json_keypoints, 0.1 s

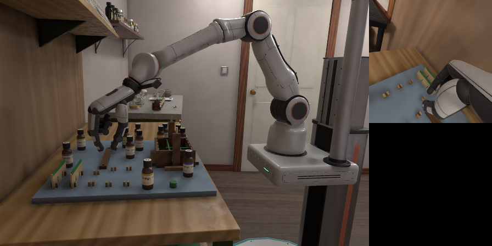R 756 168 116, 5 5 -100, 92 40 6, 7, tips 21 46 176, 22 88 178, 9 62 105, -14 57 94, -30 56 84. Base. Camera 626 1004 365, -13 -97 -21, -99 13 2
{"arm": {"points": [749.8, 162.4, 235.7, 743.4, 162.4, 115.1, 768.5, 173.4, 116.9], "thumb": [21.2, 46.0, 176.5], "index": [22.1, 87.6, 178.1], "middle": [9.0, 61.9, 105.0], "ring": [-13.7, 57.0, 94.0], "little": [-30.1, 55.6, 84.2]}, "base": [0.0, 0.0, 0.000]}

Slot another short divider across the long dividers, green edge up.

{"arm": {"points": [771.8, 176.8, 236.0, 767.4, 176.9, 115.3, 793.8, 184.2, 117.5], "thumb": [21.3, 46.2, 176.5], "index": [22.5, 87.3, 178.2], "middle": [8.8, 61.9, 104.7], "ring": [-13.8, 57.1, 93.7], "little": [-30.1, 55.7, 84.0]}, "base": [-0.1, 0.1, 0.000]}
